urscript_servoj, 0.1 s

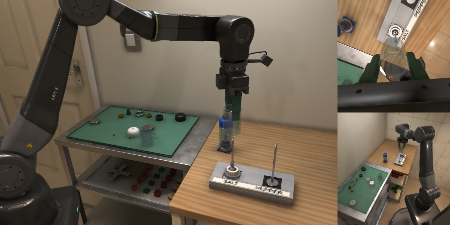R joints -10 41 57 0 82 14, 657 42 246, 0 0 -100, -7 -100 0, 48. Torso joints 475. Base. Camera 364 -651 603, 14 89 -43, 98 -19 -7
servoj([-0.1796, 0.7162, 1.0010, 0.0031, 1.4257, 0.2450])
rq_move(144)
set_torso([0.475])
set_base([0.000, 0.000, 0.0000])

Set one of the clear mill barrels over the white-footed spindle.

servoj([-0.1692, 0.7258, 1.0013, 0.0022, 1.4135, 0.2497])
rq_move(167)
set_base([0.000, 0.000, -0.0001])
